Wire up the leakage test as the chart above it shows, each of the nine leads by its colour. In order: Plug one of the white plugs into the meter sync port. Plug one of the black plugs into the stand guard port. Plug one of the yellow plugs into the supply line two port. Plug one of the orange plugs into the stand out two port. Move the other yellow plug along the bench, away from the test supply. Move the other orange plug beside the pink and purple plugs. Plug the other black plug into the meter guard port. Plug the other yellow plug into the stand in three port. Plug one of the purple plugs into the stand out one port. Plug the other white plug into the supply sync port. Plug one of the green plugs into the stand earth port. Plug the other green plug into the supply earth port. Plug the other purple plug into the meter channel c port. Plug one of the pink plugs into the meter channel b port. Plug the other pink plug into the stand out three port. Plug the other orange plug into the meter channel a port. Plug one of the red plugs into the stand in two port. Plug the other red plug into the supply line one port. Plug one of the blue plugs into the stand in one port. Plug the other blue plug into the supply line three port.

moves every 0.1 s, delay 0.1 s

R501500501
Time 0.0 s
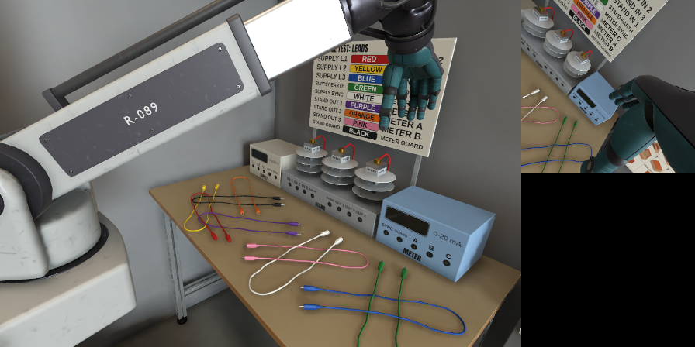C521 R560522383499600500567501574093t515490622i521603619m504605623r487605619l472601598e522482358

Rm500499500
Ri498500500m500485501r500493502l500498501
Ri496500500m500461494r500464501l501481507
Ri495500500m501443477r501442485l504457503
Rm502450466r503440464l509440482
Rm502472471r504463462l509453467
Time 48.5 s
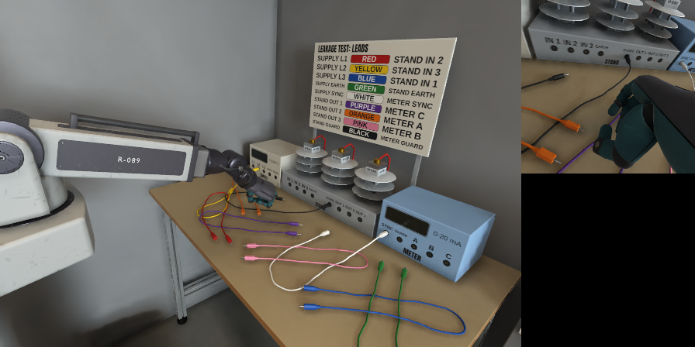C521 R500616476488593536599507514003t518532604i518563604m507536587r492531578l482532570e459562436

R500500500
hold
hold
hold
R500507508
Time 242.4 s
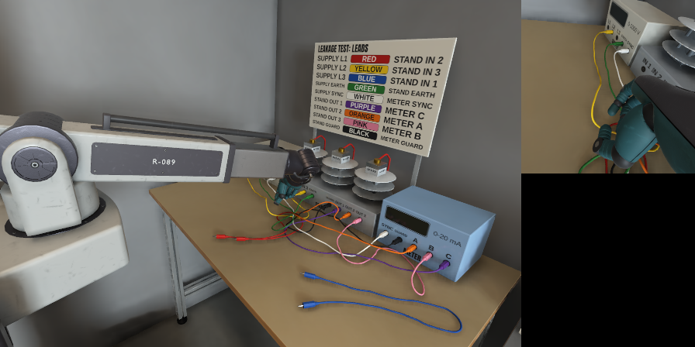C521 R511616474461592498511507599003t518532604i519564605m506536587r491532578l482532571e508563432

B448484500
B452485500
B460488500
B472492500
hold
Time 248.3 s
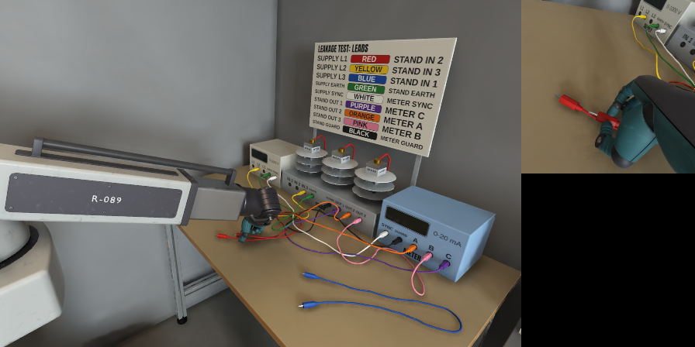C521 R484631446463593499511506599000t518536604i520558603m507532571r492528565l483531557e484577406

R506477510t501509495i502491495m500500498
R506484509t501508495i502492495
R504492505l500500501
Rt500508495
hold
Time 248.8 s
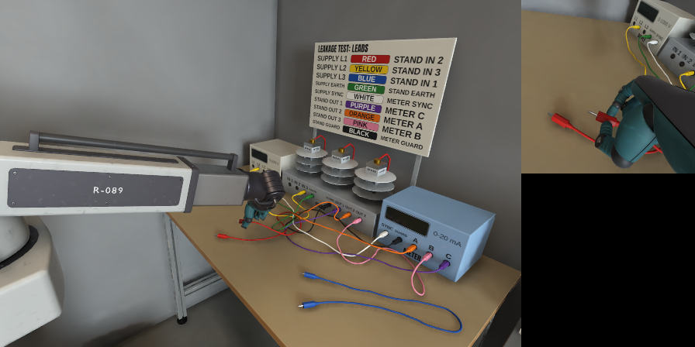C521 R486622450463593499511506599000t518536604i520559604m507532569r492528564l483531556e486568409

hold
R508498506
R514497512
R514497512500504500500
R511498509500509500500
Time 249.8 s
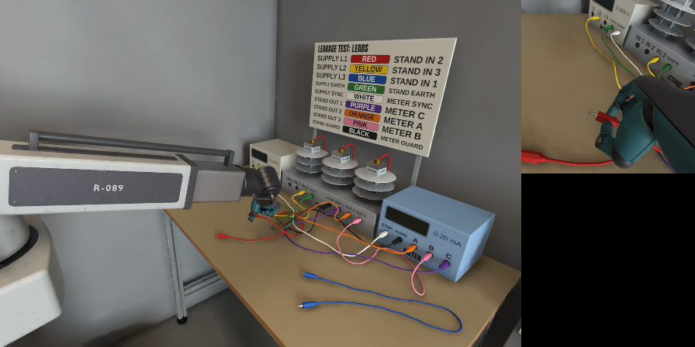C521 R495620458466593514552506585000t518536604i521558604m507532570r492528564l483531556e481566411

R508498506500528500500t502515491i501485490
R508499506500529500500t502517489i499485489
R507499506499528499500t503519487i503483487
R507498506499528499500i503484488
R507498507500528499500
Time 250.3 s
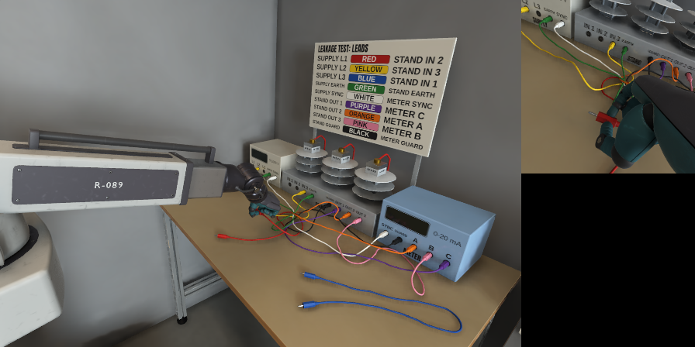C521 R499619461477593528587507548000t518536604i519557603m507532570r492528564l483531556e470565415

R507499508500528499500
R507499507499528500500
R507498507499528500500
R507498508499528500500
R508498508499528500500
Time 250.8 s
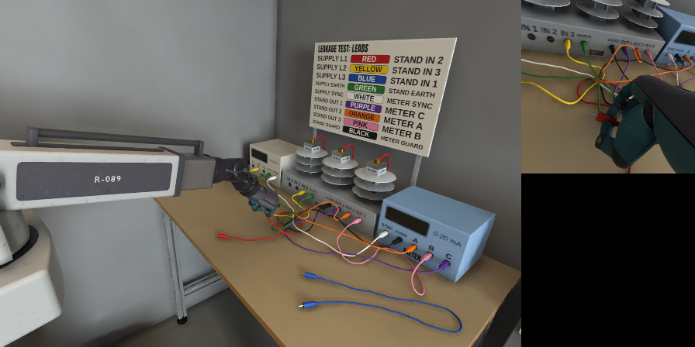C521 R503618465493594535600508499000t518536604i520558603m507532570r492528564l483531556e463564427

R508498507499529499500
R508499507499529499500
R508499508499528500500
R508499508499528501500
R508498507499528500500
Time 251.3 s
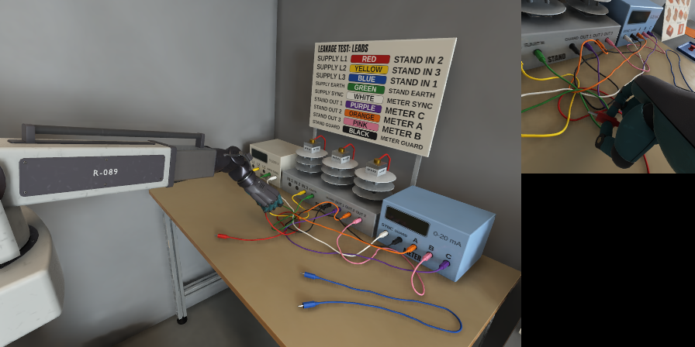C521 R508617469512594533586507449000t518536604i520558603m507532570r492528564l483531556e462563444

R508498508499527500500
R508499508499525501500
R509499507499519501500
R508499506500512500500
R505499504500505500500t503517488i503485490
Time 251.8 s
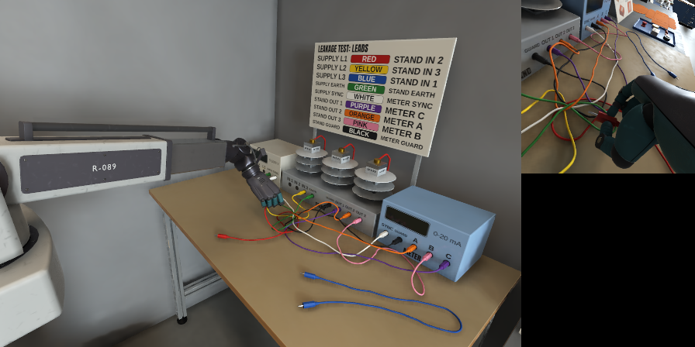C521 R512616473523594525560507420000t518536604i520558603m507532570r492528564l483531556e468563460

Rt503513492i502489494m500500499l501500500
Rt502509494i501493496
hold
Rl500500501
Rt500508495 B503501500
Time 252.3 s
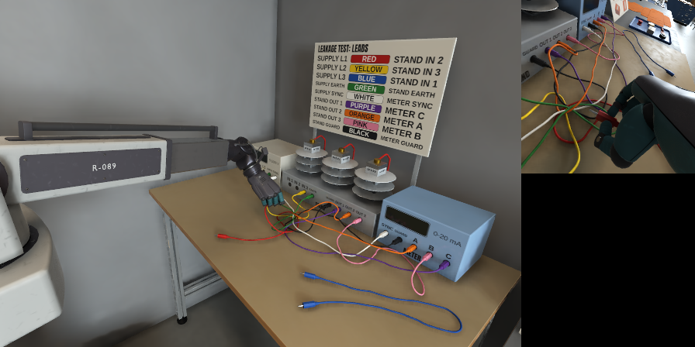C521 R512616473523594525559507420000t519536604i519559604m507532569r492528564l483531556e468563461

B513504500
B527507500
B539511500
B547514500
B551515501
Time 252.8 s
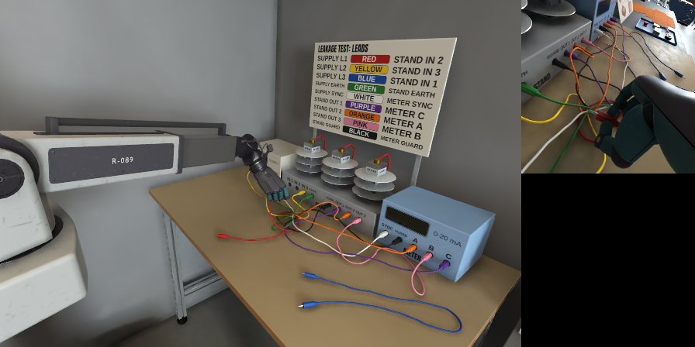C521 R520616488523594525559507420000t519536604i519559604m507532569r492528564l483531556e475563476

B549514501
B542511500
B531508500
B517505500
hold
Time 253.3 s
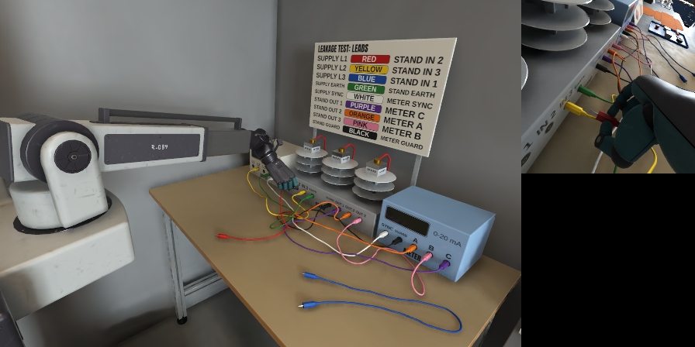C521 R528617506523594525559507420000t519536604i519559604m507532569r492528564l483531556e484563493

hold
hold
hold
hold
R501500500
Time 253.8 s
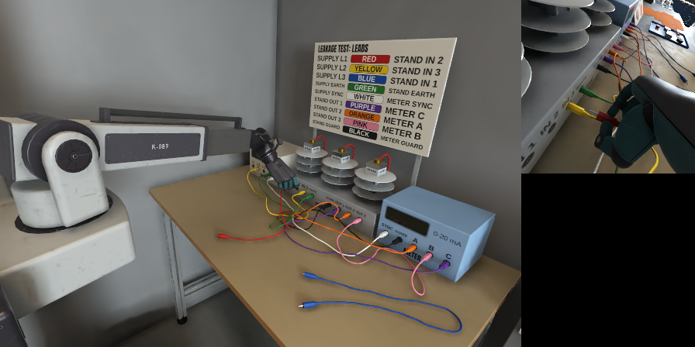C521 R528616506523594525559507420000t519536604i519559604m507532569r492528564l483531556e484563493

Rt500508496i502491494m500500501
hold
hold
R495503506
R490507512
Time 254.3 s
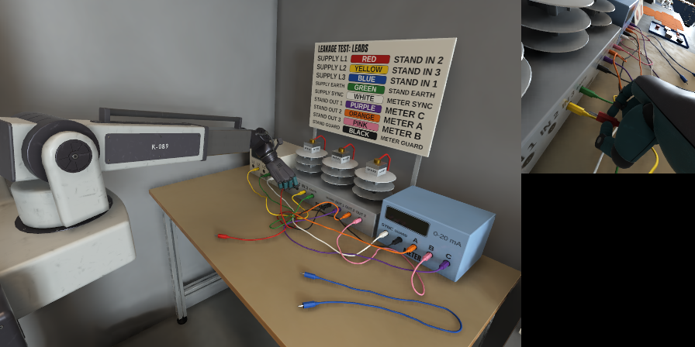C521 R527617507523594525559507420000t518536604i519559604m507532570r492528564l483531556e483563494

R493514517500501500500
R499520519
R505520515
R508515509
R507507504
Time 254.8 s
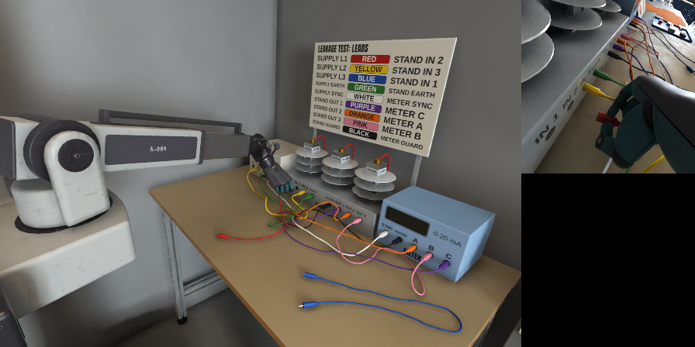C521 R527625515523594525559507419000t518536604i519558604m507532570r492528564l483531556e483571502

hold
R501500500
hold
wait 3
R501501500500501500500
R503501501501502499500
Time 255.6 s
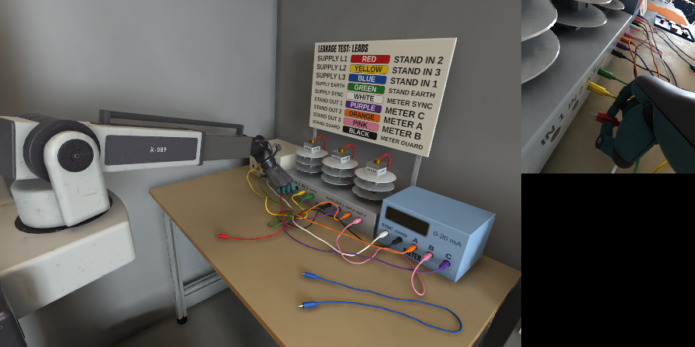C521 R527626515523594525559507419000t518536604i519558604m507532570r492528564l483531556e484572503

R504501502501503499500
R505501503501504499500
R505501503501503499500
R504501503501502499500
R504501502
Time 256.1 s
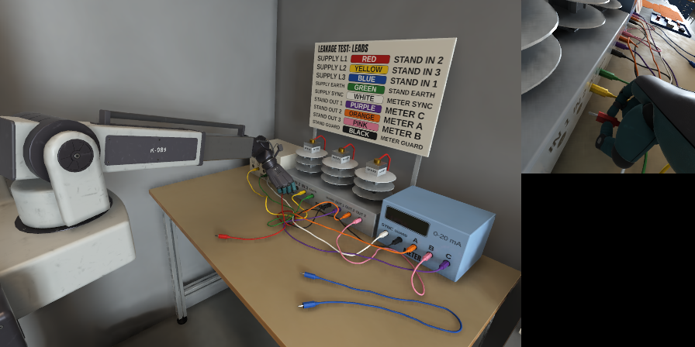C521 R529626516527593525554507416000t518536604i519558604m507532570r492528564l483531556e485573505

R505500503
R505500503
R505500503
R505500503
R505500503
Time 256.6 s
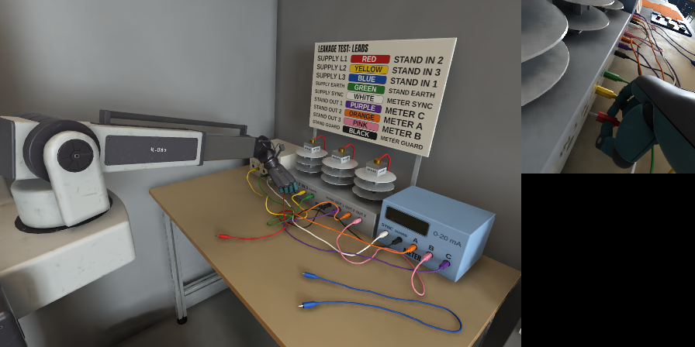C521 R532627518527593525554507416000t517536604i519558604m507532570r492528564l483531556e488573507

R505500503
R505500503
R505500503t503510495i502489494
Rt504512493i503488492
Rt504514492i503486491
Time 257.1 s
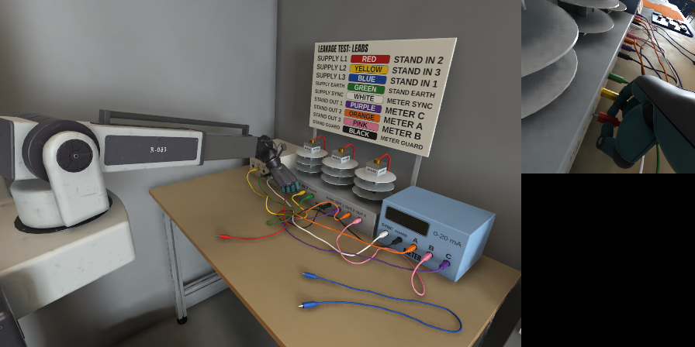C521 R533626519527593526554507416000t517536604i519558603m507532570r492528564l483531556e489573508

Rt504516491i504485490
Rt504518489i504484489
Rt504518488i504483488
hold
hold
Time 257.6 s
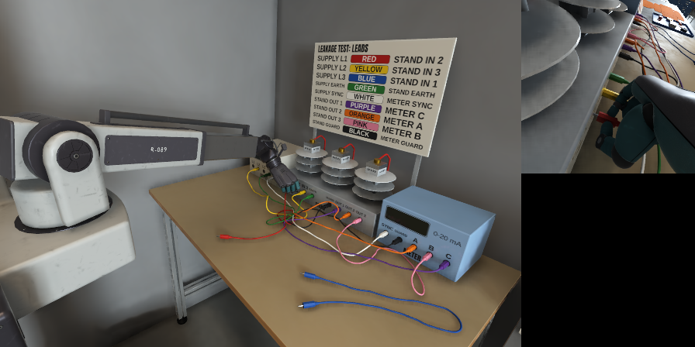C521 R533627519527593526554507416000t518536604i519558603m507532570r492528564l483531556e489573508

hold
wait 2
R504500502500502500500t504520487i504483487
R506500504500503500500t504521485i504482486
R507500506500503500500
R507500506500504500500
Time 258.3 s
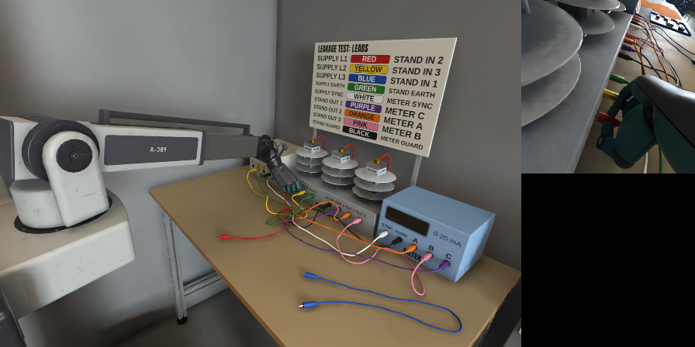C521 R534626520528593525551507414000t516537604i519558603m507532570r492528564l483531556e490573510

R508501507500504500500
R507501507500503501500
R506500505
hold
R503501502499498500500t505520485i504481486
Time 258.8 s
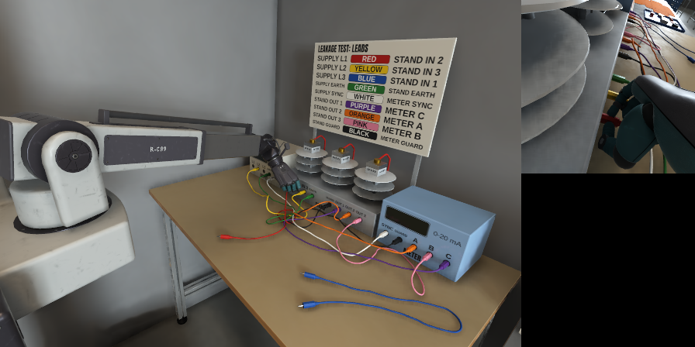C521 R535626521529593523547508412000t515537604i519558603m507532570r492528564l483531556e492573512

R501501500499496500500
R500500499500495500500
R499500498500496501500
Rt504519486i504483488
R499500499t503515490i503486492m500500499l501500500
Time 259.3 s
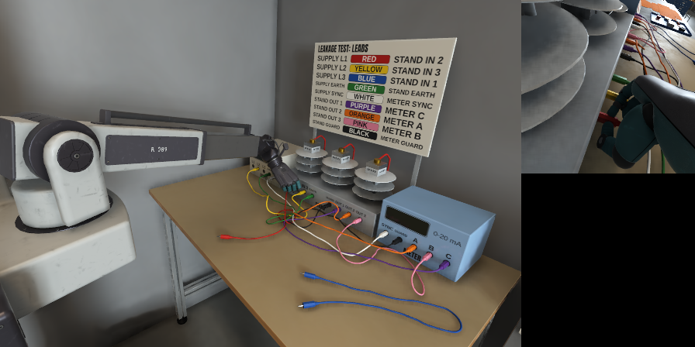C521 R535626520527593525552507415000t516537604i519558603m507532570r492528564l483531556e491573509

Rt502514491i502487493
Rt502516489i503485490
Rt502513492i502487492
R501500500t501505497i500495497r500500499
R501500501500501500500t500499500i499500500r500500501l500500501
Ri499501500r500500501l500500501
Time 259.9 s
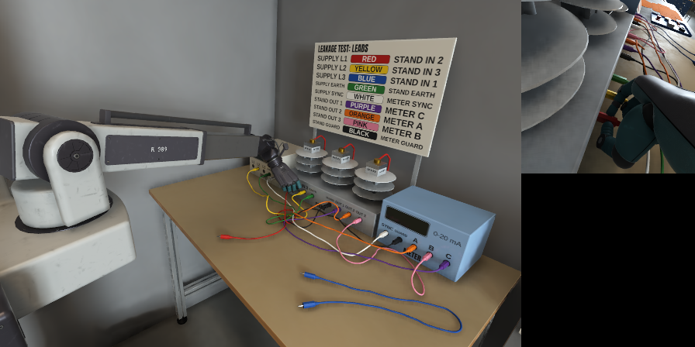C521 R535626520527593525552507415000t517537604i520558604m507532569r492528563l483531556e491573509

Rt500499500r499500500l500500501
Rt500499500i499500500r500500499l500500499
R500499500t500496501i499502500
R498489497t500496499i499503500
R494479495500499500500t500497499
R489477491500496500500t500499499m500500503r500500503l500500502
